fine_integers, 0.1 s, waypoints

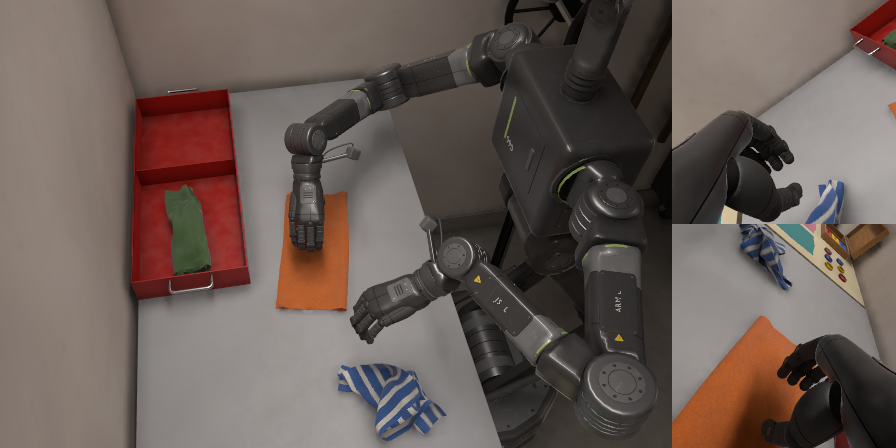R 473 -51 71, 0 4 -100, 13 99 4, 47, tips 15 16 125, 21 78 125, 4 78 125, -12 78 121, -28 81 109. L 408 254 193, 21 1 -98, -97 -9 -21, 21, tips 15 -28 124, 21 -64 125, 4 -65 125, -12 -65 122, -28 -67 109. Base. Camera 572 825 1234, -10 -61 -79, -99 16 0
47302,-5128,7131,-2065,-31337,-708,4699,1458,1587,12473,2111,7780,12521,441,7791,12546,-1238,7845,12148,-2792,8066,10899,40817,25441,19269,-21982,20145,-2185,2147,1548,-2835,12404,2087,-6446,12488,374,-6516,12513,-1247,-6498,12182,-2758,-6742,10928,0,0,0

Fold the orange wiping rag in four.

47341,-6198,3707,-2042,-31414,-995,5402,1466,1197,12473,2108,8138,12521,443,8149,12543,-1236,8203,12149,-2739,8257,10893,40741,25484,19269,-21970,20209,-1950,2210,1545,-2845,12404,2090,-6441,12490,415,-6537,12492,-1245,-6510,12184,-2795,-6751,10956,6,-7,-3
